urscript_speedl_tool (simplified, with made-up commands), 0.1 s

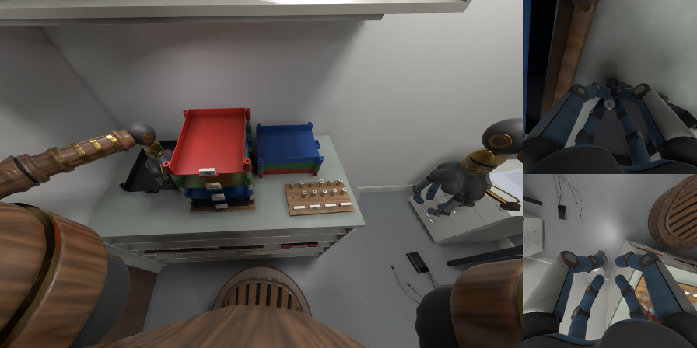R 595 552 279, 8 99 -10, -89 12 43, 38, tips 0 -29 179, 28 0 179, 0 29 179, -29 0 179. L -420 692 479, 0 100 0, -28 0 -96, 12, tips 0 15 178, 16 0 178, 0 -17 178, -16 0 178. Base. Head 5 54. Camera 764, 0 81 59, 100 0 0

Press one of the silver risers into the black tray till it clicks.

right: speedl(in_tool([-0.003, 0.006, -0.001, 0.00, 0.00, 0.00]), a=5)
right: rq_move(205)
right: set_thumb([0.000, 0.000, 0.000])
right: set_index([0.000, 0.000, 0.000])
right: set_middle([0.000, 0.000, 0.000])
right: set_ring([0.000, 0.000, 0.000])
left: speedl(in_tool([0.002, -0.004, -0.057, 0.00, 0.00, 0.00]), a=5)
left: rq_move(255)
left: set_thumb([0.000, 0.085, 0.055])
left: set_index([0.124, 0.000, 0.093])
left: set_middle([-0.001, -0.119, 0.094])
left: set_ring([-0.115, 0.000, 0.089])
set_base([0.000, 0.000, 0.00])
set_head([0.00, 0.00])
